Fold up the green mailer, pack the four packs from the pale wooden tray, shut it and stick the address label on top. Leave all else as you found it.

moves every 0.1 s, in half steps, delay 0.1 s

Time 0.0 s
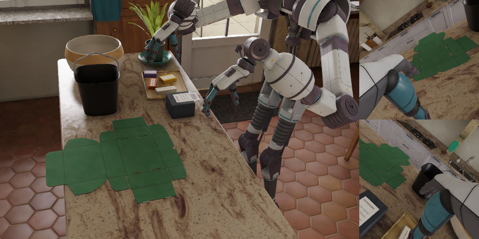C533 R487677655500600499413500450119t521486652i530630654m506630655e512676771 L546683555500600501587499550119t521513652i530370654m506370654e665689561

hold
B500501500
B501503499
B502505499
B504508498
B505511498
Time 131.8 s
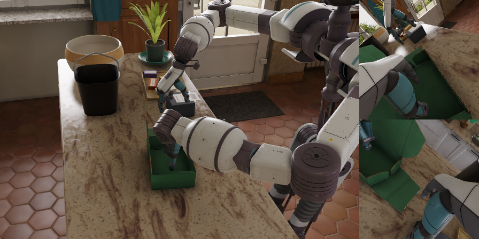C533 R500708596525597508409526467068t521497653i521618655m509554593e554640708 L499720514500600500514500401038t521482653i522402655m509445593e590652425

R502564506 L501560502e501530507
R500538500 L498544501e502520506
L500538500
R500502500 L502540496
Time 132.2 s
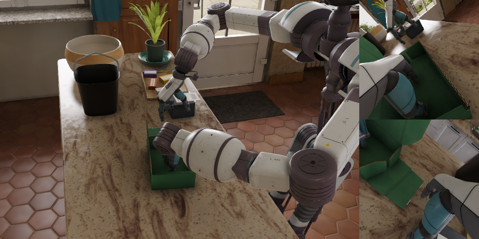C533 R501719597526596508408527471068t521498653i521618655m509554593e554643708 L498729514499600501514501401038t521483653i522403654m509445593e590658427

hold
L500540497i500497501
hold
Lt501499501
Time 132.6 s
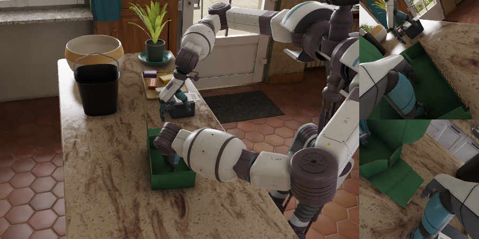C533 R502720598526596508408527471068t521498653i521618655m509554593e554643708 L499729514499600501514501401038t521483653i522404654m509445593e590658427

Lt501498501i499495501
R490494497
R488492497 L499540496499500498500
R486492496 Lt502498500i500494501
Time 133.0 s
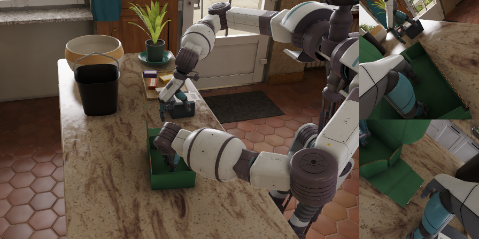C533 R502719598526596508408527471068t521498653i521618655m509554593e554643708 L499729514499600501514501401038t520483653i521404654m509445593e590658427

R488494497
R490496497
Li499493501
hold
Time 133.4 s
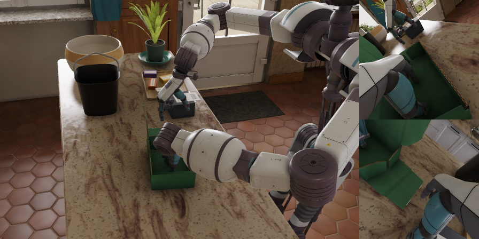C533 R501718597526596508408527471068t521498653i521618655m509554593e554643707 L499729514500600501514501401038t521482653i522403654m509445593e590658427

R494500499 Lt502498501
R496514495500498503500 L500538497
R497530490 L500536497i499493501
R495538491
R493534495 Lt503500500i500493501
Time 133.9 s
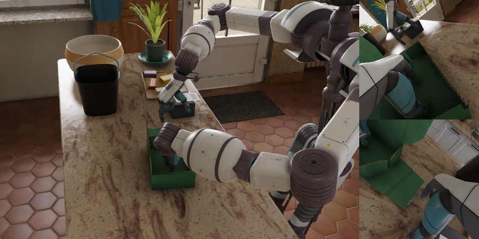C533 R501721597524597508408526470068t521498653i521618655m509554593e554644707 L499729514500600501514501401037t521481653i521403655m509445593e590658427

R495520497
R496510498 Li500492500
Li499492500
Lt503501500
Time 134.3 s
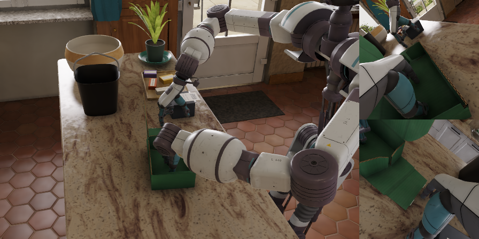C533 R501725596523597508408525470068t521498653i521617655m509554593e553646706 L499729514499600502514502401037t521481653i522402655m509445593e590658427

R496506498
R497506490
R498504478 L500536500t503501501
R500504472
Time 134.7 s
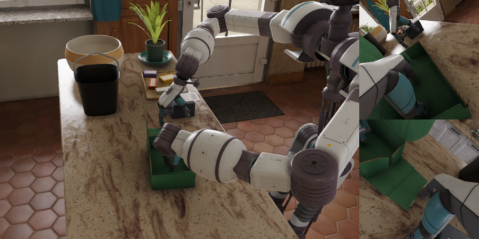C533 R501725595523597508408525470068t521498653i520617655m509554593e553646706 L499729514499600502513502401037t521481653i522402655m509445593e590658427

R500504472i501501499 Lt503501501
R498502481i502501499 Lt503502501i499492500
R499498488499498498500i504502500
R499490488e496490498
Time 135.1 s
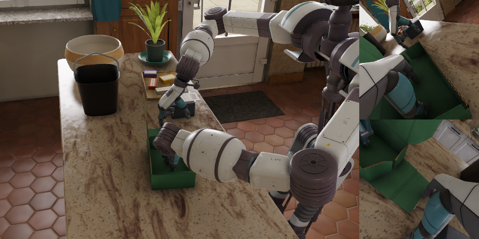C533 R501725592524597508408525471068t521497653i519617654m509554593e550648703 L499729514499600501513501401037t521482653i522403655m509445593e590658427

R499482488i505502501 Li498490500
R499474486i506502501
R499472483 Li498489500
R498470478i507503500
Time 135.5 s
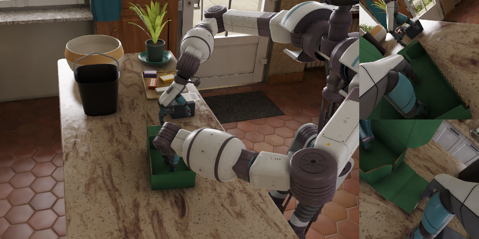C533 R502720591524597508407525472068t521497653i519617654m509554593e550646703 L499729514499600501513501401037t521482654i522403654m509445593e590658427

R499468473 Lt503502500
R501466466i508503500
R503468459 Li498489501
R504476451i508504501
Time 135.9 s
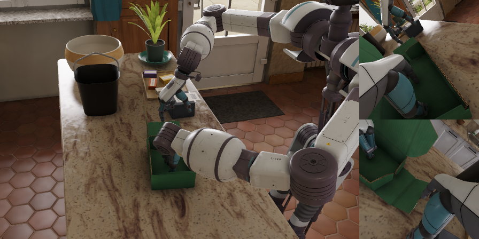C533 R502713587523597508407524472068t521497653i520617654m509554593e548644701 L499729514499600501513501401037t521482653i521403654m509445593e590658427

R506484449 Lt503502500i498488501
R499494483492496496500 Li498488500
R491506527482496494500
R486518562474498493500i503501500e571482574
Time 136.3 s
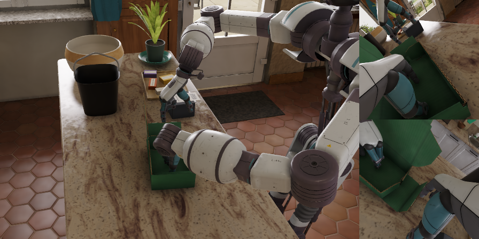C533 R503709581523597505408523470069t521497653i526620655m509554593e544645698 L499729513499600502513502401036t521480653i521401655m509445593e591658427

R486530572471498492500i502501500 Lt503505501
R486544562469498494500i500500499 Lt503505501
R487554548469500494500i496499499
R489554531473500495500i494498499 Li499489500
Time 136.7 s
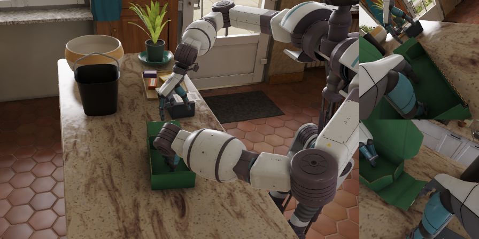C533 R501715594527595486409521464069t521497653i528620655m509554593e559642712 L499729514499600501513501401038t521482653i521402655m509445593e590659427

R493546521478500497500i495499500
R495528509486500498500i497499500
R495514504 Lt503504501
hold
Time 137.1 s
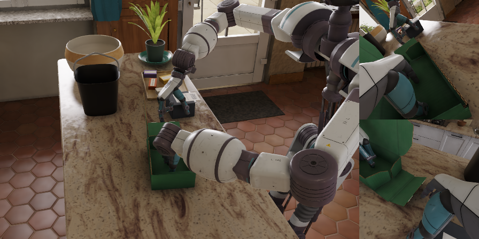C533 R501722597529592474409517461069t521498653i522619654m509554593e567642718 L499729514499600501513501401038t521482653i521401655m509445593e590658427

Lt503505501
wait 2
Lt503505500
R497508500
R499512498 Li498490499
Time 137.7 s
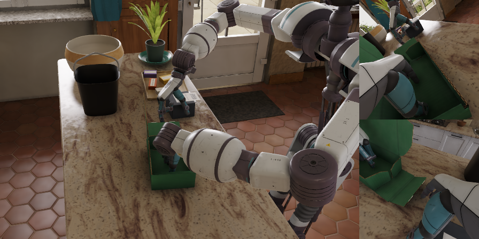C533 R501722597529592474409517461068t521498653i521618654m509554593e567642718 L499729514499600501513501401038t521482653i521401655m509445593e590658427

Lt503505500
hold
Lt503506501i499492501
Lt503505501i499492501
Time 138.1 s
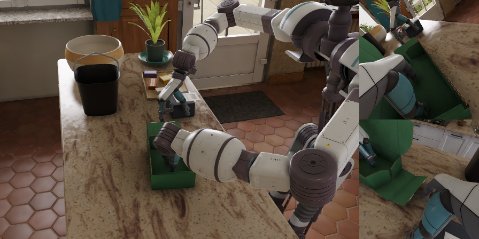C533 R501723597529592474409517461068t521498653i521618654m509554593e567642718 L499729514499600501513501401039t521482653i521401654m509445593e590658427

R496506498499500498500
R495514497489500496500
R495520491481502495500
R497520480482502496500
R498512466489500499500t500502500i500498500 Li499492501
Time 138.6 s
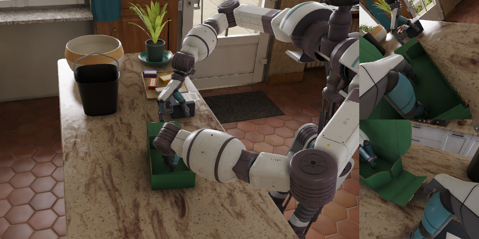C533 R501726595530589466410516460068t521498653i521618654m509554593e568643718 L499729514499600501513501401039t522482653i521401654m509445593e590658427

R499510457494492505500i500496501
R497510457496486511500t500509501i500491501m500500498
R496510465497482512500t500502500i500497500m499500500 Lt502505501i499492500
R493508472498482514500i500501500
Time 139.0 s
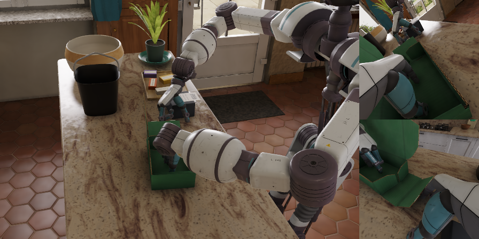C533 R501727587529589464412509454060t521503654i521612655m509555592e564647715 L499729514499600502513502401038t522482653i521401655m509445593e590658427

R493508478497482515500t500510500i501492500m500500499
R493506478496480514500t501518500i502483500m501500496
R492496481496480514500t501527499i502474499e489496493
R492486483497482512500t501526497i502476497m500500496
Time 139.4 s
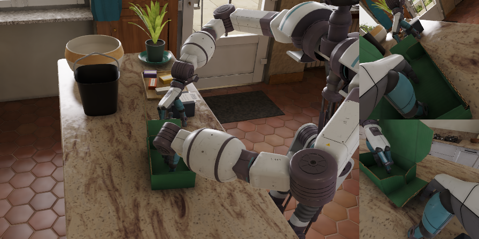C533 R501728583524590465417500444048t522511654i522604655m509555591e563648714 L499729514499600501513501401039t521483654i521402655m509445593e590658427

R492480486497482512500t499488500i498515500m500500504
R492480486497482512500t499491500i498514500 Lt503505500
R490478485494482512500t499487501i498519500
R489474480494480512500t500495500i499511499
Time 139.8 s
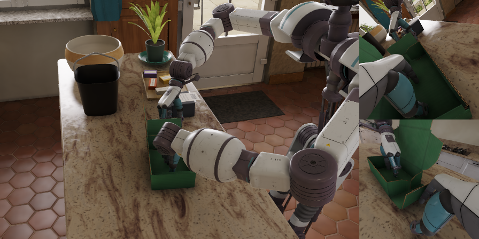C533 R500724581520592466426491433039t521518654i521600655m509554592e562647713 L499729514499600501513501401038t522482654i521402655m509445593e590658427

R489474480496480514500t500493500i500513499 Lt503504500
R490474477496480514500t500499500i500507500
R490478477494480512500t500501500i501504500
R489480476496480511500i501501500
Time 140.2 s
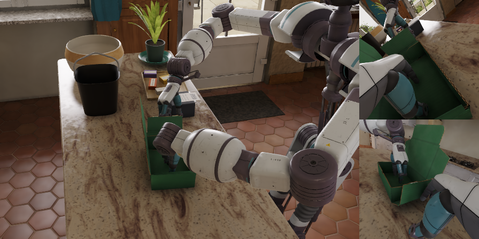C533 R498718577515592465437482424048t521512653i520608654m509554593e560646712 L499729514499600501513501401039t522483653i521402655m509445593e590658427

R489480476496480511500i501500500
R490480475494480512500t500501500 Li499493500
R491486476494480512500t500503499i500495500
R493490475494480512500i500494500
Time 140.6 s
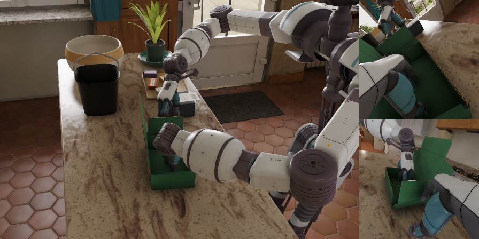C533 R497713572512593464451474417046t521514654i521607654m509554593e558648710 L499729514499600501513502401039t522483653i521401655m509445593e590658427

R492492473493480511500t500502500i500494500
R490492472493480511500t500503500i501495500
R490494472494478512500t500504500i501495500 Lt502503501
R491496469494476512500t500499500i500500501
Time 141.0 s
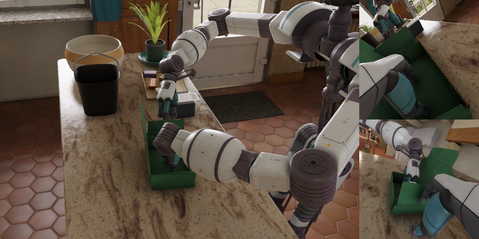C533 R496710567509592461466466412038t521518653i521598654m509554593e555651707 L499729514499600501513501401039t522483653i521401654m509445593e590658427

R492498468494476512500t500506500i500493500m500500498 Li499493501
R491498469493476513500t501513499i502487499m500499496e479522473
R491500469491476512500t502524496i503477495
R491502469493476511500t502527494i504476494m500500496
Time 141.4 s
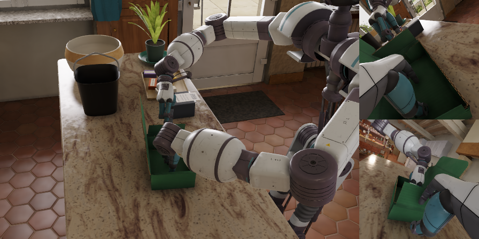C533 R495708561507591459485460410027t521524653i522589654m509554591e551656702 L499729514499600501513501401039t521482653i521402655m509445593e590658427

R491502469493476511500t499493501i498512502m500500503
R492504468493480511500t498485504i496522505m500500503 Li500494500
R495516468490488510500i496527505 Lt503503501
R500528467489496506500t500496501m499501502
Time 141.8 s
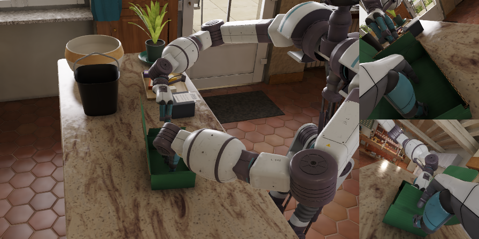C533 R494708555506589455503455411017t522532652i523585654m509554591e547662696 L499729514499600501513501401038t521482653i521402655m509445593e590658427

R500538472492502503500t500499500i499508501
R499540476t501501500i500502500
R498538484500500500500i500498500
R497534490t500501500i500495500e497510490
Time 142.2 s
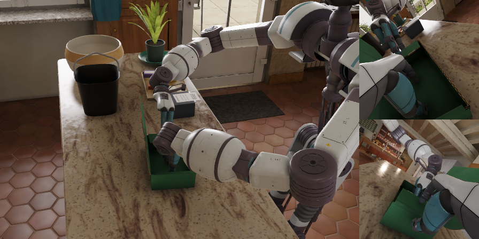C533 R495714549503587450506450414029t521527653i521598656m508555593e547670691 L498729514499600501514501401038t522482654i522402655m509445593e590658427

R496524495i501494500 Li499494500
Rt500503499i501495499
Rt500507499i501492499m500500498
Rm501500496 Lt503503500
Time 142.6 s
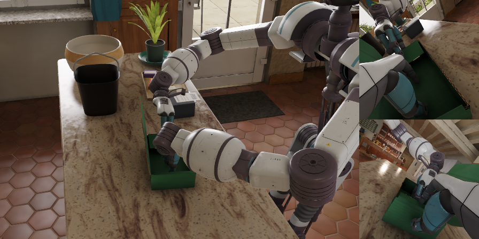C533 R495717548504586450507450414027t522528653i522595656m508555593e547670691 L499729514499600501513501401038t522482654i521401654m509445593e590658427

Ri501493499
Rt501506499m500500497 Li499495501
Rm500500497 Lt503503500
Rt501506499
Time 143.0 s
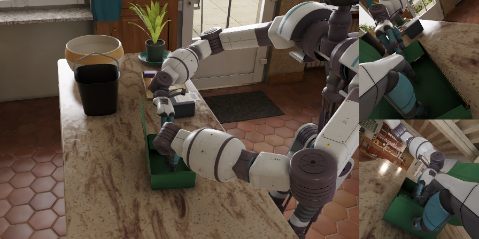C533 R495717548504587450507450414023t521529653i522591655m509555589e547670691 L499729514499600501513501401039t522483653i521402654m509445593e590658427

Rm500500498
R496508498499500498500t501505499m500500498
R493518501494500499500i500497499m500500498
R493528501t501503500i500498500m500500499
